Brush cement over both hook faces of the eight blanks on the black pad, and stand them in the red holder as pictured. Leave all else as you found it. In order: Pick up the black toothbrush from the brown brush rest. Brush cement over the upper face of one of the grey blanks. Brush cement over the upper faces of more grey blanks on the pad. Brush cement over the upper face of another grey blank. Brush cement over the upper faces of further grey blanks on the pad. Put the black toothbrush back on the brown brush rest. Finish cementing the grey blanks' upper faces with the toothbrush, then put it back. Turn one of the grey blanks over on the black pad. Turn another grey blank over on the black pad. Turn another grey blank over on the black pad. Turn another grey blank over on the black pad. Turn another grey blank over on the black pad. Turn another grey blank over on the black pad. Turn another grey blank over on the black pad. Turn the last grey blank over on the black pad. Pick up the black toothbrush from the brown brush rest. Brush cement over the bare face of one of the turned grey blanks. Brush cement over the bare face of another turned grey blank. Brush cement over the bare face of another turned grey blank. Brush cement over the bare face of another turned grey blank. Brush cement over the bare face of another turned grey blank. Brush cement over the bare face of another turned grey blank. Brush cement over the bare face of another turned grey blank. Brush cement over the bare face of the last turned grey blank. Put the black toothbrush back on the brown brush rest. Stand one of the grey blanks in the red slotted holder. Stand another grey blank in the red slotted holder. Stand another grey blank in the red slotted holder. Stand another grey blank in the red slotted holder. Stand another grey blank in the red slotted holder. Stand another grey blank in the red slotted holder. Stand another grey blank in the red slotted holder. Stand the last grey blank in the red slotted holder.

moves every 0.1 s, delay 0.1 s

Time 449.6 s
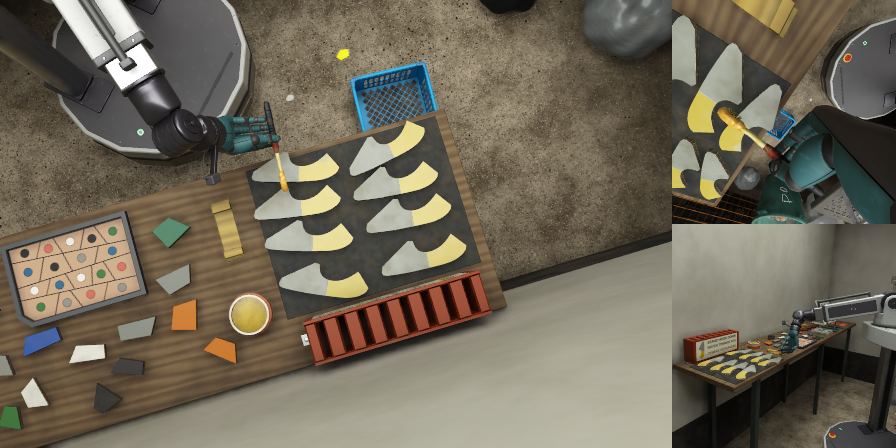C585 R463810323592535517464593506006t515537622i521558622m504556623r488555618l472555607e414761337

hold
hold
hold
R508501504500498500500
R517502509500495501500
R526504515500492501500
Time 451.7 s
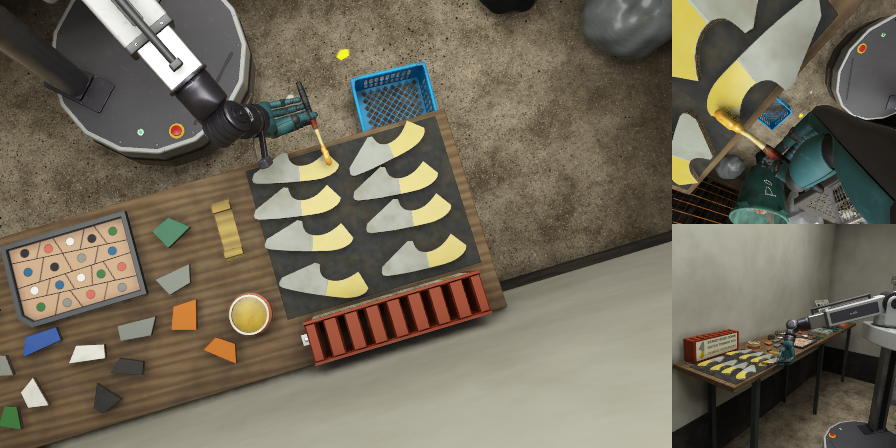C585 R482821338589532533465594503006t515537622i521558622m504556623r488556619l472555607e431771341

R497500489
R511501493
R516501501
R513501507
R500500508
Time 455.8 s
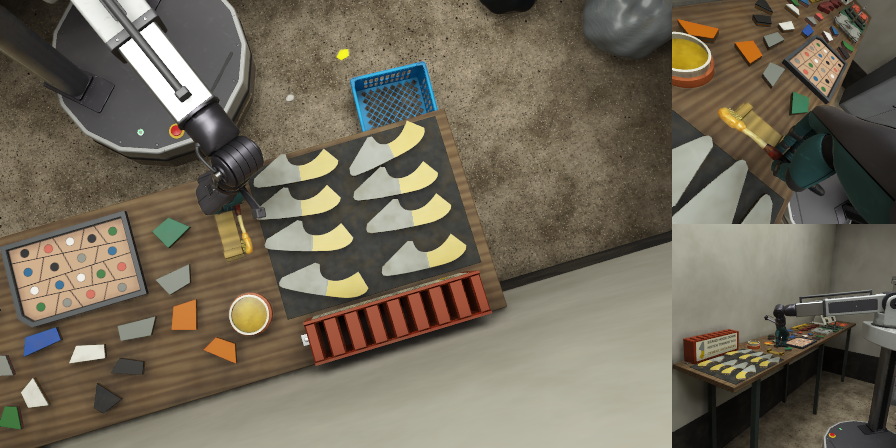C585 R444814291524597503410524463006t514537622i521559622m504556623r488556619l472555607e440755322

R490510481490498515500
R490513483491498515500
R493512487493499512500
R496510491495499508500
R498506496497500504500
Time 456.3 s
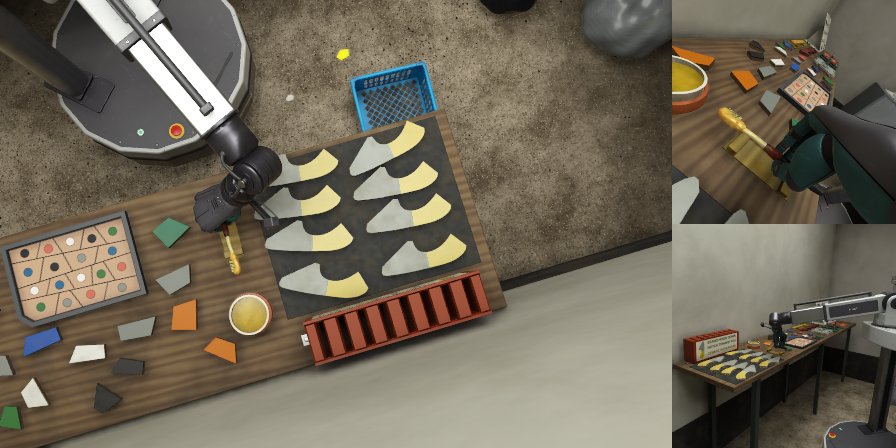C585 R438821281498599488409494459006t514537622i521559622m504556623r488556619l472555607e447768320

hold
hold
hold
hold
R501506500500499500500
R501511500499498500500
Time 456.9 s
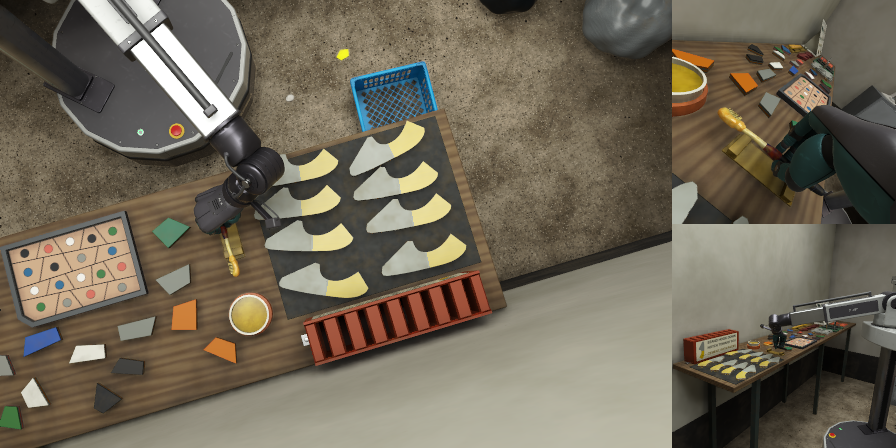C585 R438821280497599487409492460006t514537622i521559622m504556623r488556619l472555607e447769320

R501512500
R501509500
R500505500
hold
hold
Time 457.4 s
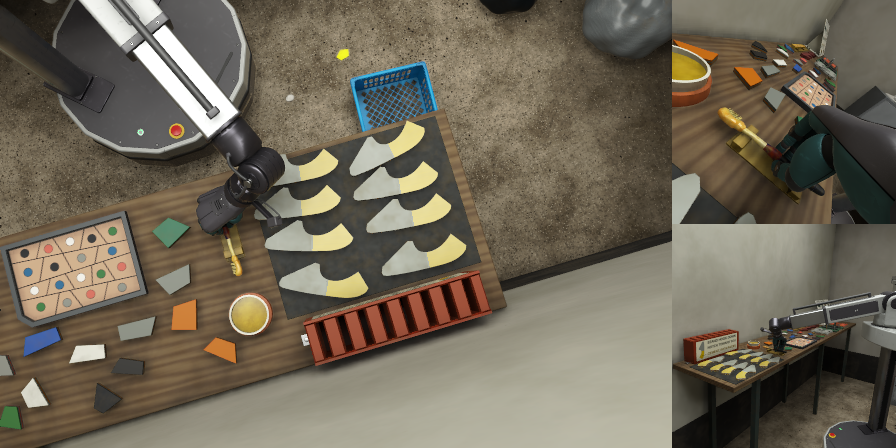C585 R438826281497599486410492458006t514537622i521559622m504556623r488556619l472555607e447773321

hold
Rt500508497i500497499m500496498
Rt500501500i500501500m500501500
Rt500499500r500501500l500501500
hold
Rt500499500i500501500m500501500r500502500l500502500
Rt500499500r500502500l500502500
Rt500495499i500505500m500505499r500506500l500505500
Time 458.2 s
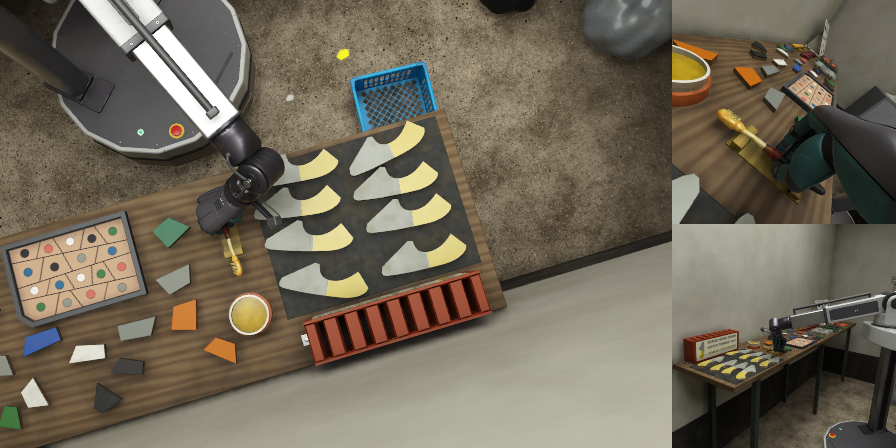C585 R438826281497599486410492458010t515535622i521561622m504558623r488558619l472556607e447773321

Rt500492500i500509501m500509500r500508500l500508500
Rt500494500r500508500l500510500
hold
Rr500503500l501505500
Ri500499500l500504500
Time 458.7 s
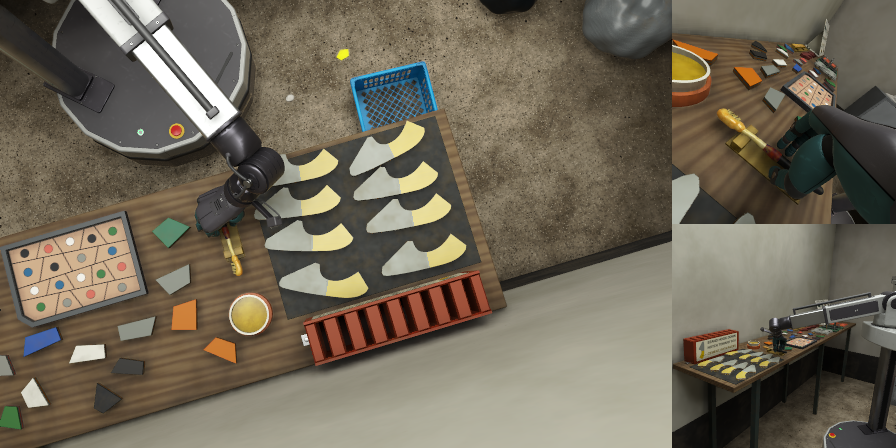C585 R438826281497599486410492458026t514528622i521569623m504567623r488567619l472566608e447773321

R501497499
R501491499i500498500
R500483500l499502500
R500476500
R501477500
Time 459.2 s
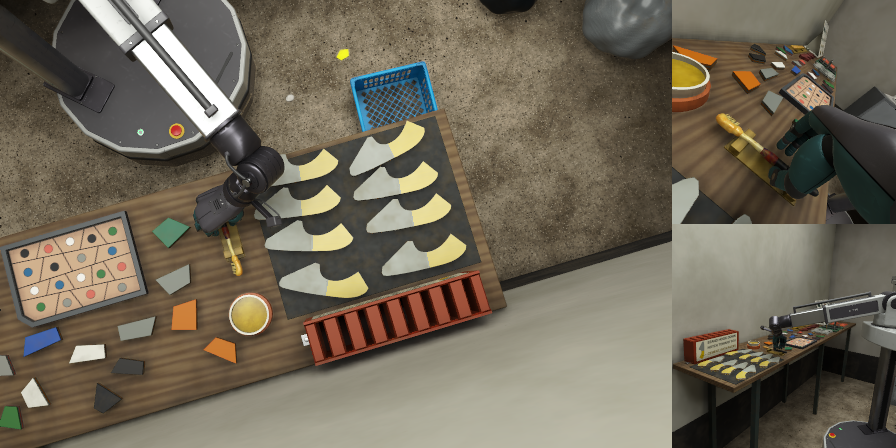C585 R438822281497599487409492458026t514527622i521568623m504568623r488568619l472571608e447769321

R501481499
R501489499
R500496500
hold
hold
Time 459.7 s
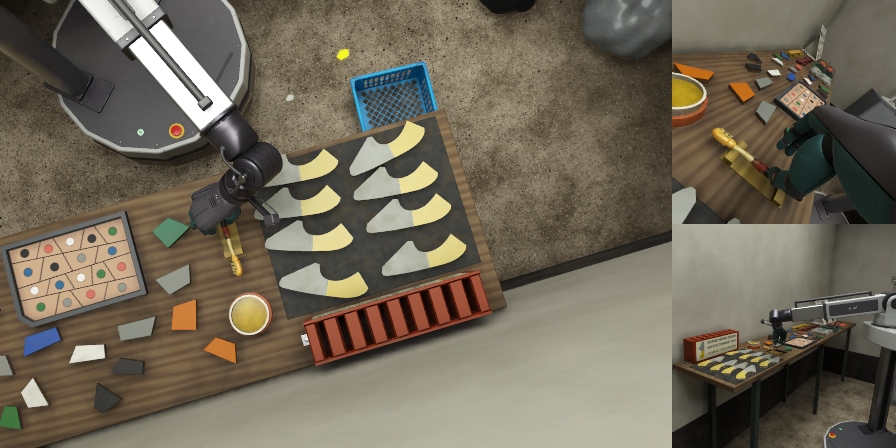C585 R438814281498599487410492458025t514527622i521568623m504568623r488568619l472572608e446762321

R501500499
Rt500499500i500502500l500501500
Rt500491502i499511501m501492496r500496499
Rt500478502i497523499m501482487r500485493l503488498
Rt501469500i496530496m502475475r502473478l507471488
Rt501475499i496524495m502478471r503472468l509466473
Rt501483497m501489483r503480470l507477469
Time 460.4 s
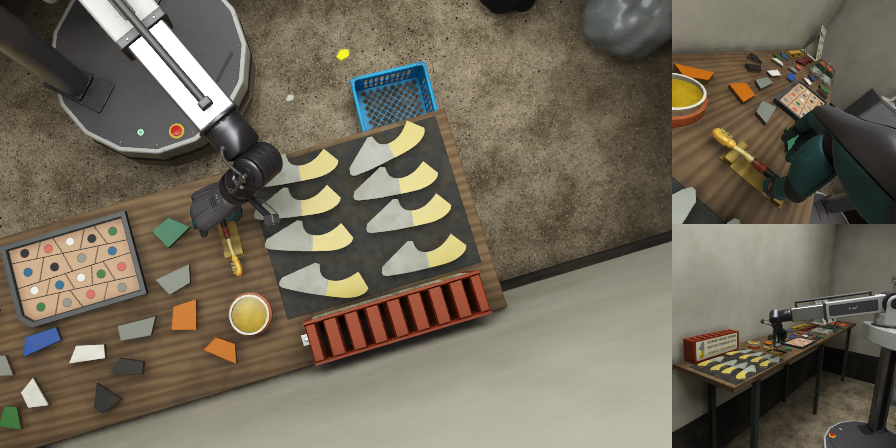C585 R438813281497599486410492458048t515507624i518590622m505549610r488552611l475558606e447762321

Rt500492498m500495492r502491481l504489475
Rm500498494l502497490
Rr500499497l502498496
R501500500500498500500t500504500i500497501r500499498l501499497
R503501501500494499500t500508500i500494502
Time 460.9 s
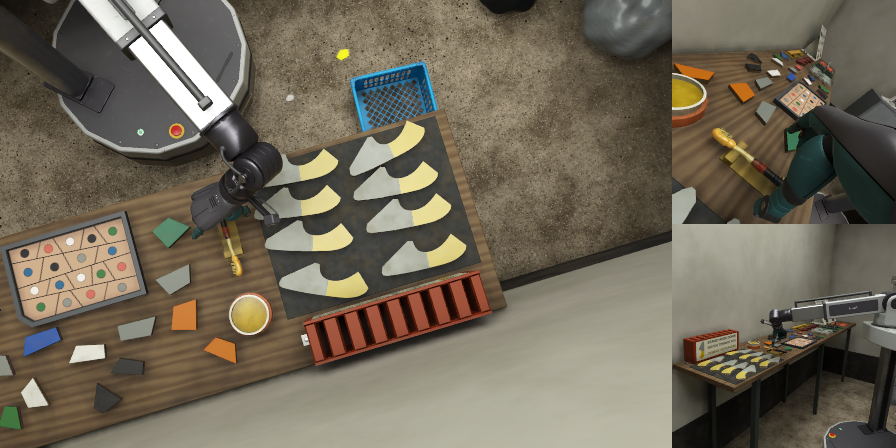C585 R438813281498599486410492458064t515491622i516603619m506536587r491532580l481533573e446762321

R504501502500490499500t500511500i500491502
R505501503500486498500t500505500i500491502
R506502504500483497500t500505500i500498500
R507502504501482497500t500504500i500499500
R507502504501482498500
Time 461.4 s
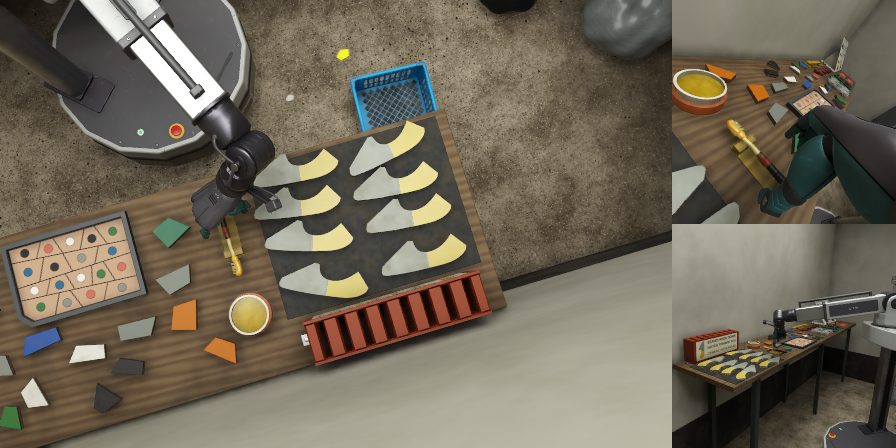C585 R440814282503599487420494440049t515501622i516593621m506536587r492531579l481532571e442762327

R506502504500482497500t499500500i500497501
R506502504500482497500t500501500
R507502503500482497500
R507502503500482497500i499499500
R507501503500482497500
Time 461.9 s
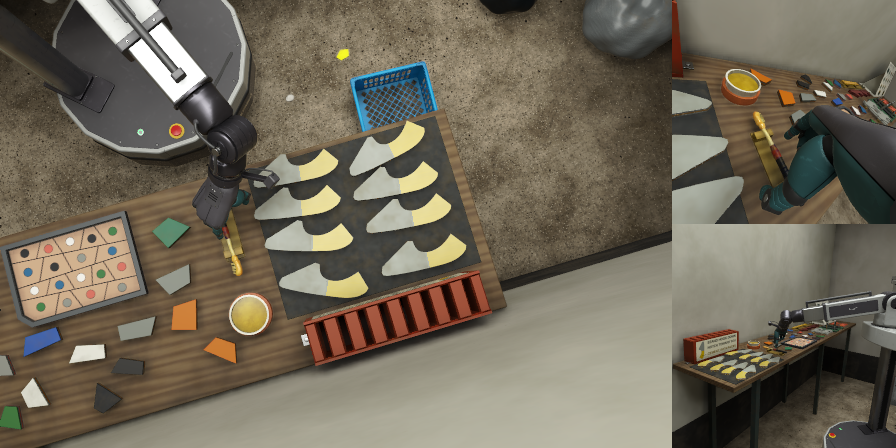C585 R444815284512599490445498417045t515504622i516591622m506536587r492531579l482532571e435762333

R507501503500482497500
R507502503500482497500
R507502503500482497500
R507502504500482497500
R507502504500482497500
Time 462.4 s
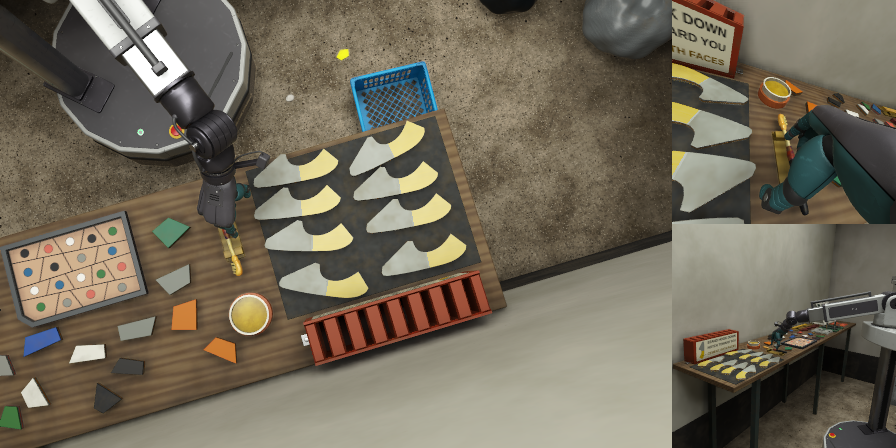C585 R448816286519598495477500403044t515505622i515590622m506536587r492531579l482532571e427762336

R506502503501482497500
R507502503501481497500
R508503503500482497500
R511505505500482497500
R515507508501482497500
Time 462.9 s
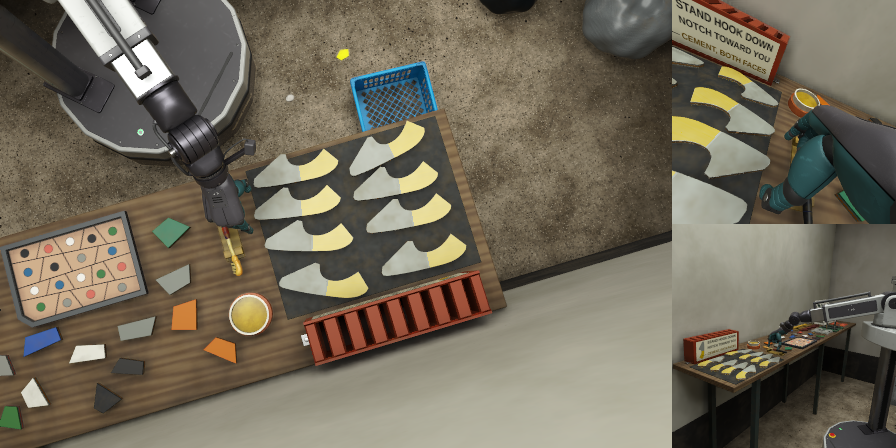C585 R453817289524597504514500401044t515505622i515591622m506536587r492531579l482532571e419764334

R518509509500485498500
R518511510500491499500
R514509508
R508504504
hold
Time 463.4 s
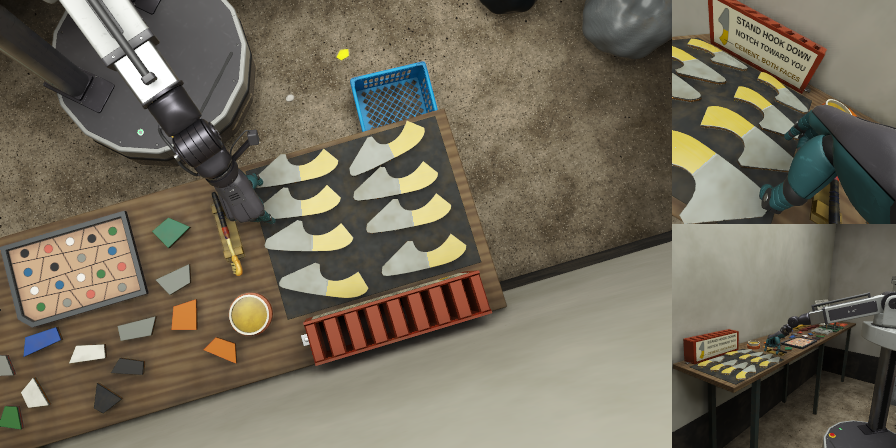C585 R460822293525596509532500405044t515505622i515591622m506536587r492531579l482532571e421768334

hold
R500500499
Rt500504500
Rt501511501
Rt501514501
Rt501514500
Rt501509500
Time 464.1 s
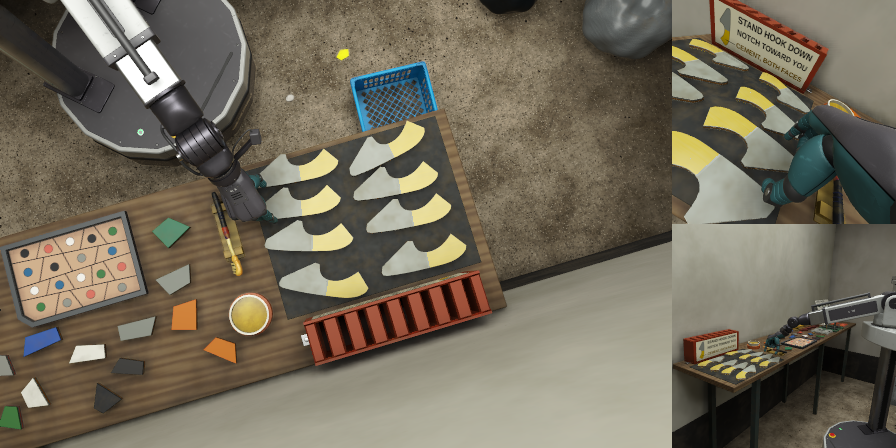C585 R461822294525596509532500405035t516514623i515591622m506536587r492531579l482532571e422768334

Rt501505500
Rt501504500
Rt501504499
Rt501504499
Rt500504499
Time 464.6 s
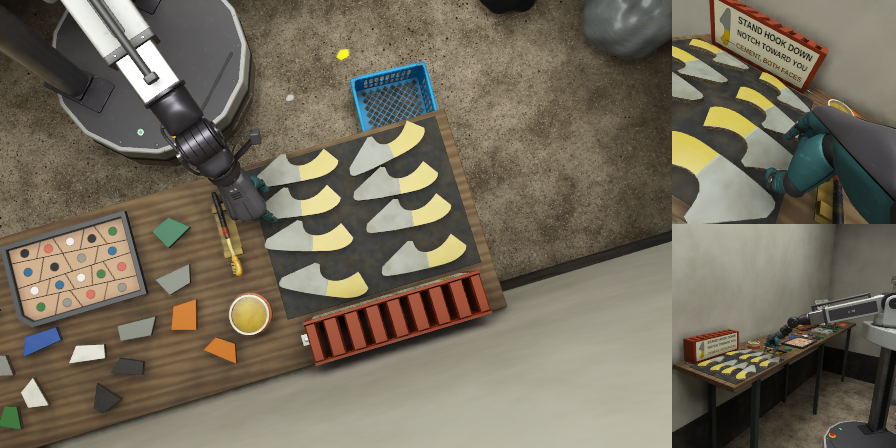C585 R461822294525596509532500405024t517525622i515591622m506536587r492531579l482532571e422768334

Rt500503499
Rt500502500
hold
R500501500
R499507498500499499500
R498514496t500499500
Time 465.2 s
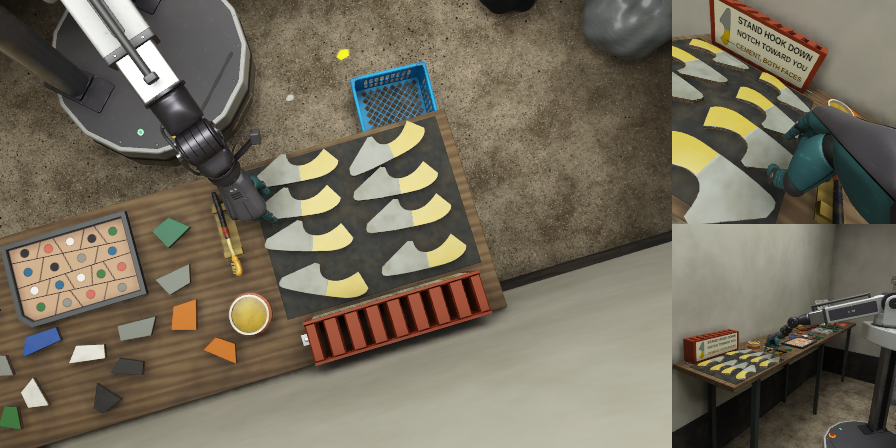C585 R461822294525596509532500405020t518529622i515591622m506536587r492531579l482532571e422768334

R498517496
R499516498
R500510499
hold
Rt500502500
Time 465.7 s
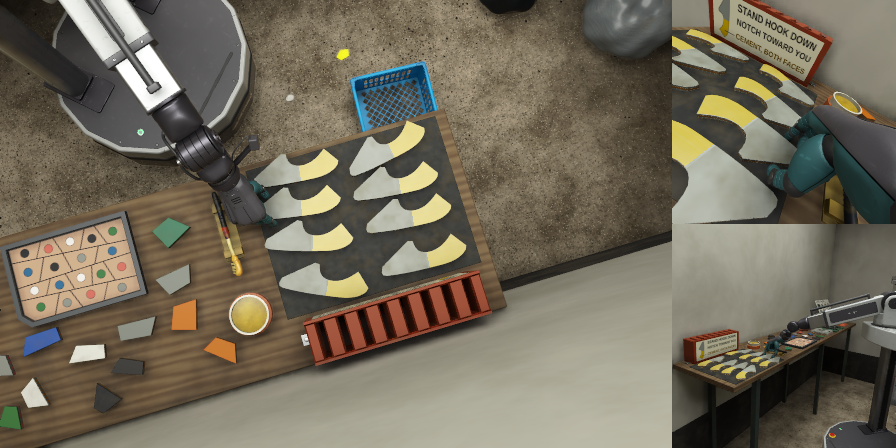C585 R460829292526596509533500406021t518528622i515591622m506536587r492531579l482532571e421774332

R501501500
Rt497497500i500489501
Rt497500500i500486501
Ri500488501
Rt497497500i500496500
Rt498501499i501494500m500500499r500500499l501500499
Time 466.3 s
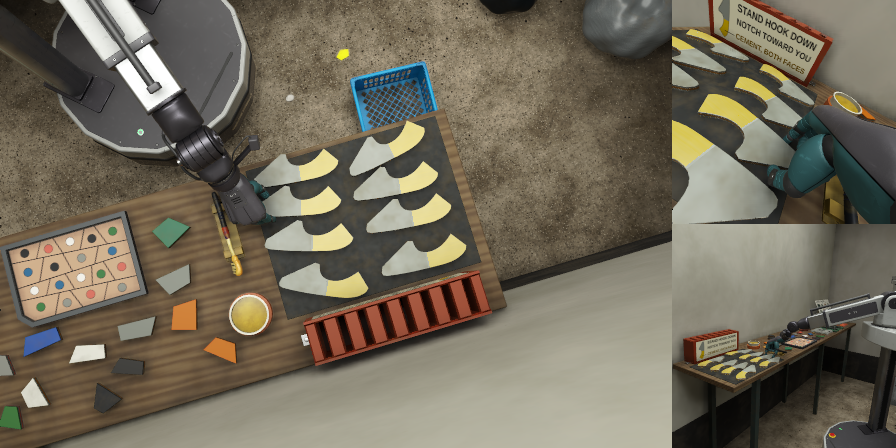C585 R460829292526596509533500406016t517528622i515581623m506536587r492531579l482532571e421774332

Rt499506498i501488500m500498496r500499496l501499497
Rt499511497i501485499l502499496
R501495500500500501500m500498496r500499496l502499496
R502487500500500503500t500512497m501498496r500499496l502500496
R504472499500500507500t500509498i501492500m501498496r500499496l501499496
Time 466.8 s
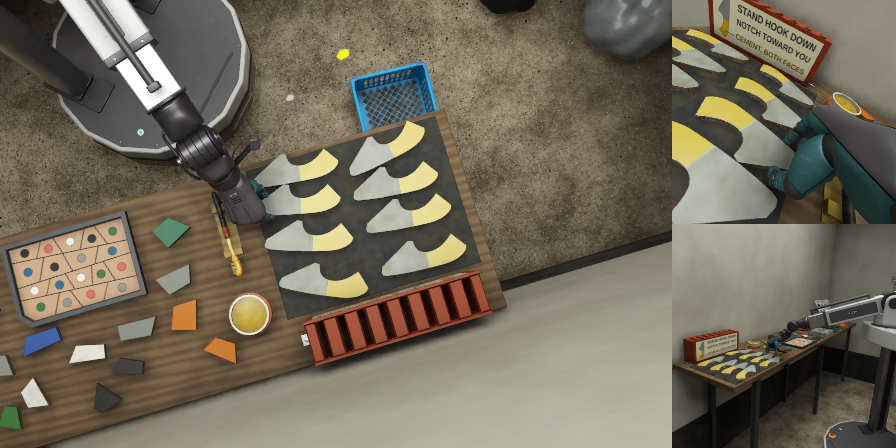C585 R460827292525596509533500406014t516527621i515577623m506534582r492530575l483531566e421773333

R506459499500501512500t501505499i501495500m500499496r500499496l501499496
R508450499500501515500t501506499i501494500m500499496r500499496l501500497
R508447499500501515500t501508498i501492500m500499496r500499496l501500498
R508447498500501516500t501510497i501491499m500499496r500499496l500500498
R507451498499500517500t501511497i501489499m500500496r500499496l500500498
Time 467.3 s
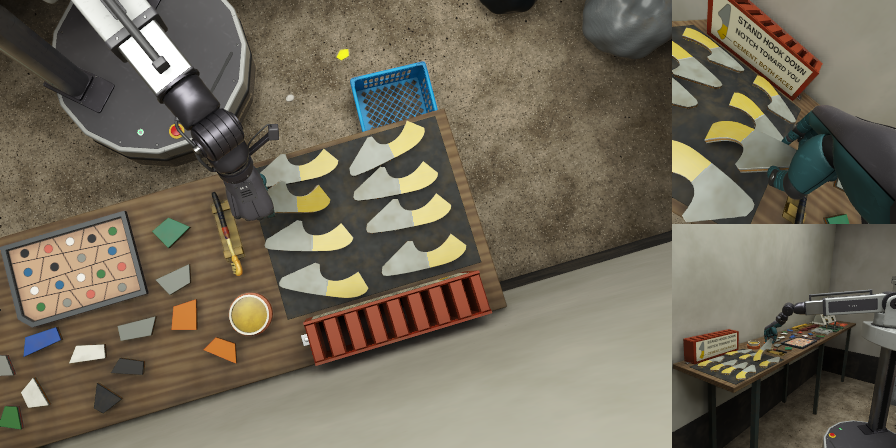C585 R462803292502600509530508405013t516527622i515578623m507532576r492529569l484530560e432752332

R507461497498499518500t501512496i501488499r500500496l500500498
R507473495497499518500i501487499m500500497l500501498
R508482494496498518500t501513496i501486499m500500497r500500497
R507488493496498518500r500500497
R506492493496498518500
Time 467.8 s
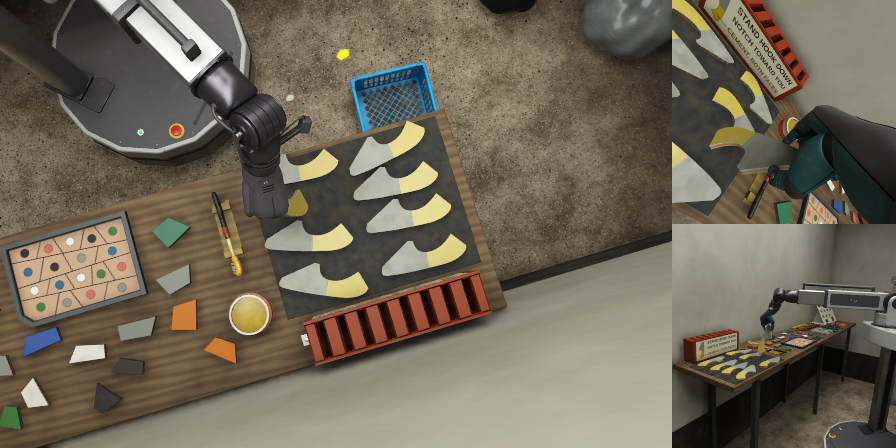C585 R464786290469595503528512405012t517528621i514578623m507532571r492528565l483531557e449735331

R507494493495497518500
R507495493495497518500
R506496493495498518500
R506497492495498518500
R506497493495497518500
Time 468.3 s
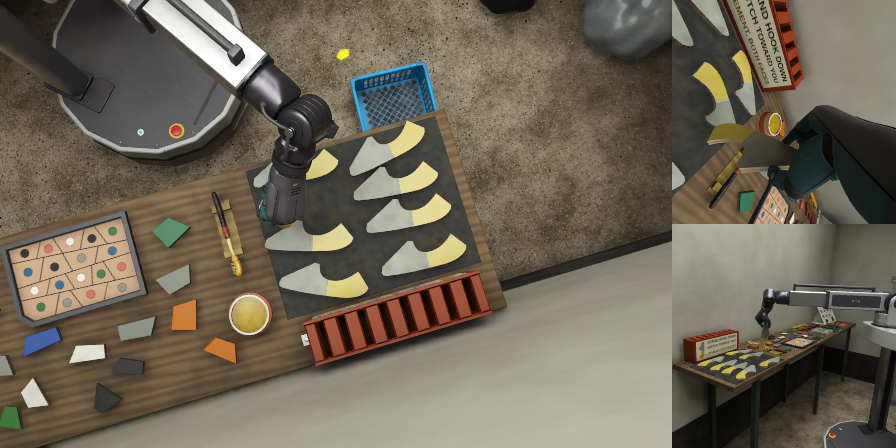C585 R466783286439579493528513405012t517528621i514578623m507532570r492528564l483531557e465737331

R505497493495497518500
R505497493495498517500
R504497494496498514500
R503498496497498510500
hold
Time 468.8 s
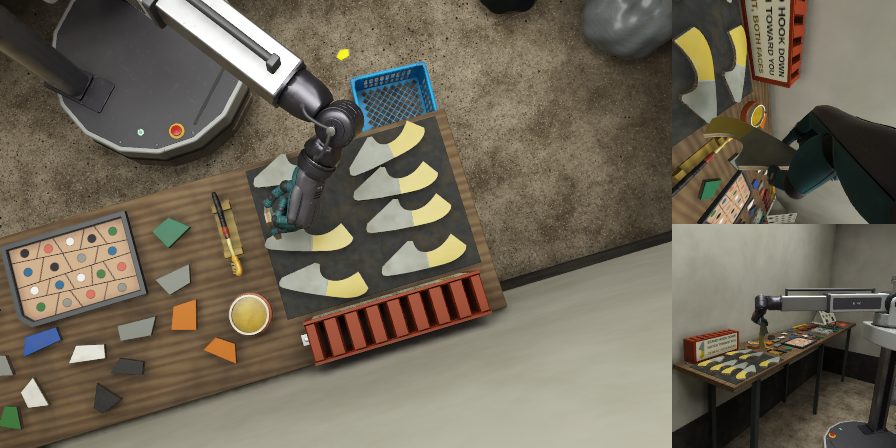C585 R468780282418555484528513405012t517528621i514578623m507532570r492528564l483531557e479745331

R501500499500500502500
hold
R501500500500500500500
R500500500
B506502500
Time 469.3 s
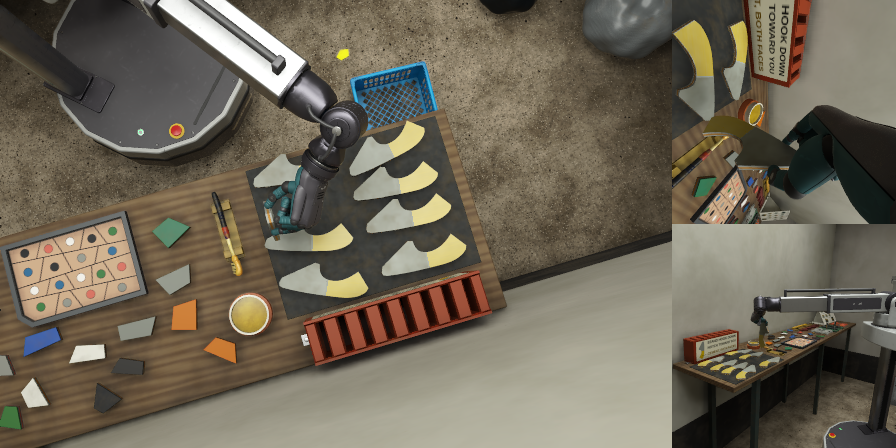C585 R468780282417554484528513405012t517528621i514578623m507532570r492528564l483531557e480745330

B516507500
B529513500
B539517500
B548521501
B553523501
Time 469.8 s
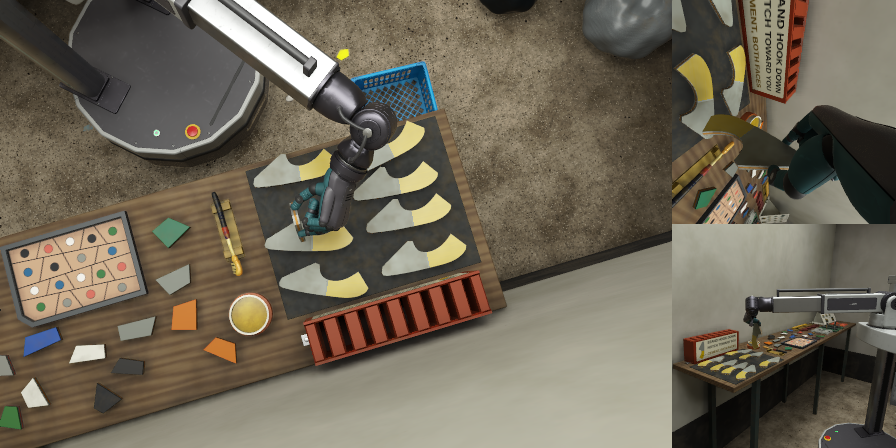C585 R487780281418554483528513405012t517528621i514578623m507532570r492528564l483531557e499746330

B555524500
B556525500
B553523501
B547520501
B537516500
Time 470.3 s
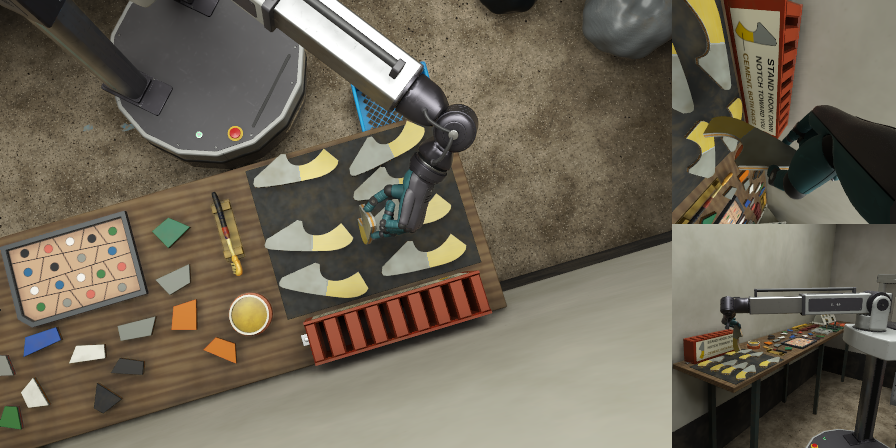C585 R517780280418554483528513405012t517528621i514578623m507532570r492528564l483531557e525745329

B526512500
B514506500
hold
hold
hold
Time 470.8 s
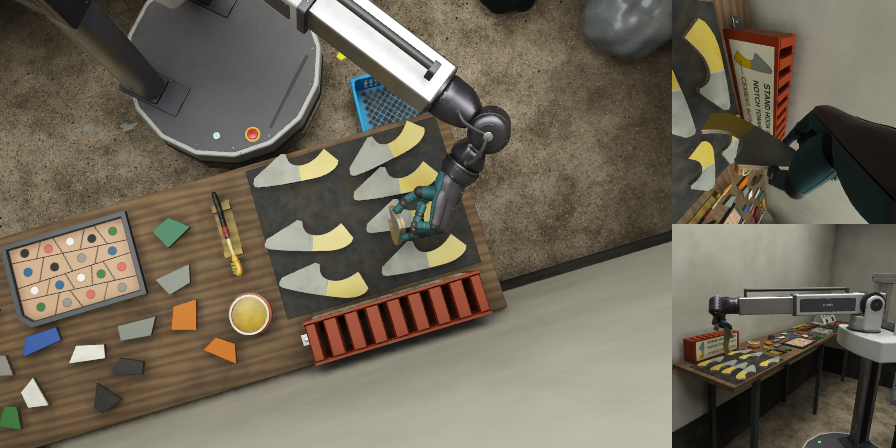C585 R527780280418554483528513405012t517528621i514578623m507532570r492528564l483531557e538745328

hold
hold
R494496495
R486490489
R478485482500500499500
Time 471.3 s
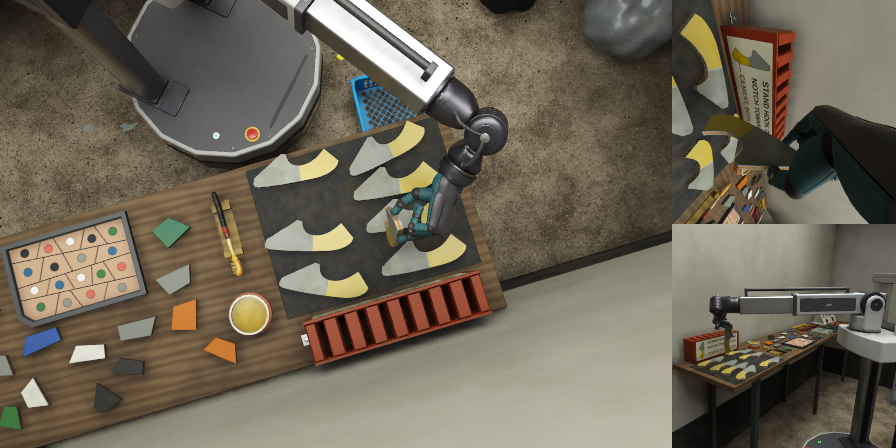C585 R525779278418554483528513405012t517528621i514578623m507532570r492528564l483531557e537745328

R472481477500500498500
R469479474
R467478474500500499500
R467478473500500499500
R467478474500500499500
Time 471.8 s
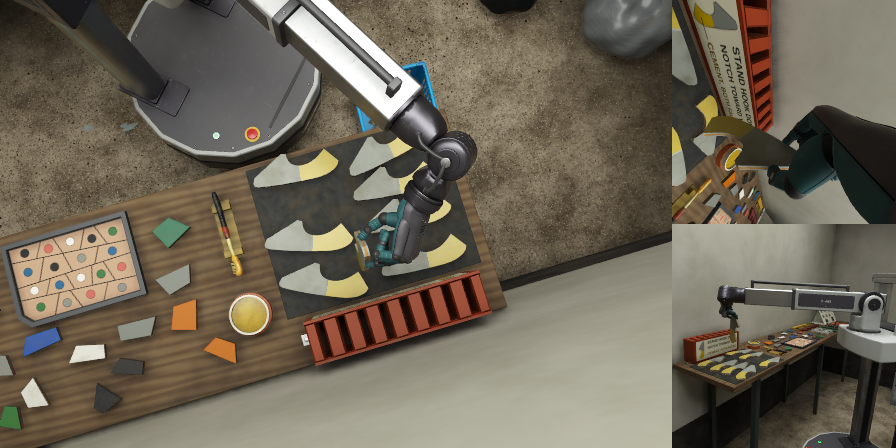C585 R507767264419557484528513405012t517528621i514578623m507532570r492528564l483531557e520733315

R468478474500500499500
R468478474500500499500
R469479474500500499500
R471480477500500499500
R478484482
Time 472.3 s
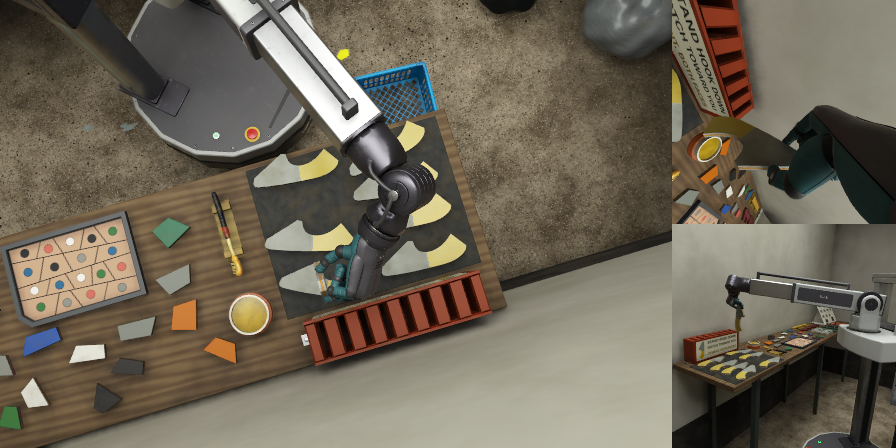C585 R491757251421559484528513405012t517528621i514578623m507532570r492528564l483531557e507725305

R485489488
R493495493499500500500
hold
R501499500
hold
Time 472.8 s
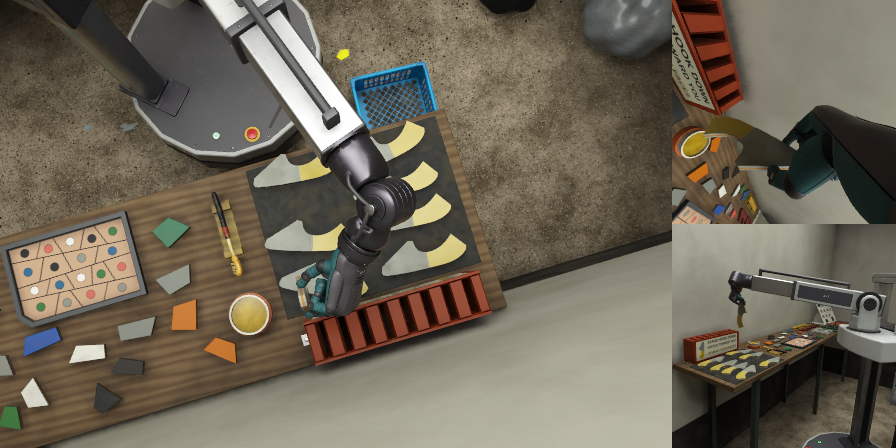C585 R485753246421559484528512405012t517528621i514578623m507532570r492528564l483531557e500720300

hold
hold
R501500501
hold
hold
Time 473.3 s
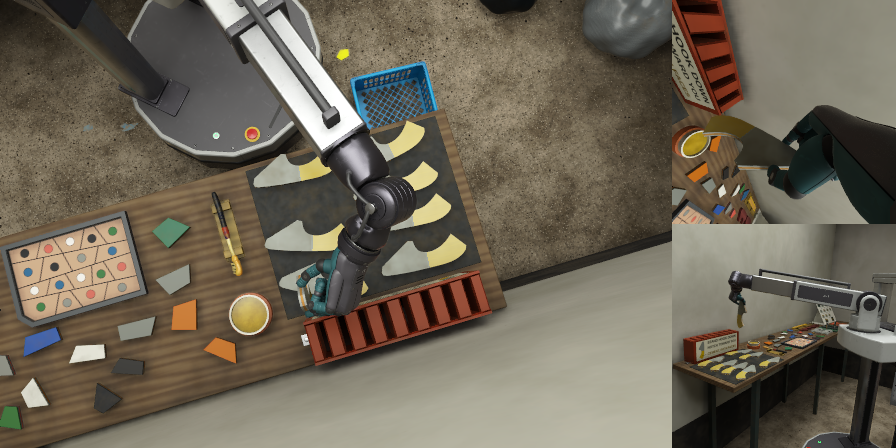C585 R485753247421559484528512405012t517528621i514578623m507532570r492528564l483531557e500720301

Rt502512497
hold
hold
R505502489502499500500
R510504477503497501500
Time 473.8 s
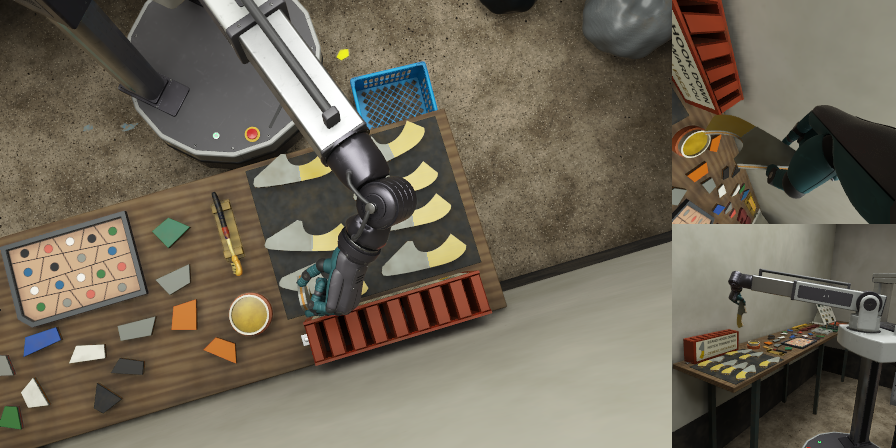C585 R485753246421559484529513405012t519528622i514578623m507532570r492528564l483531557e500720301

R514505465503496501500t499513496
R514506461503497501500
R511509466
R508510477500499500500
R504506489
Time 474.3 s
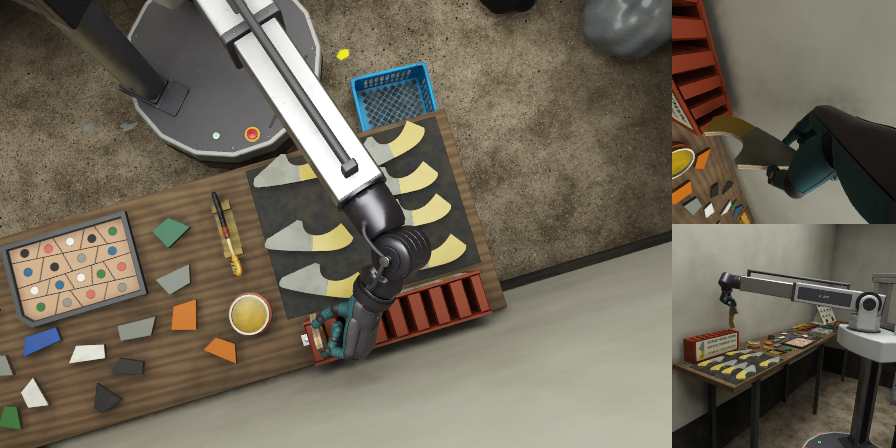C585 R492757228421559484533518407012t518528622i514578623m507532570r492528564l483531557e507723282

hold
hold
R501499500
hold
hold
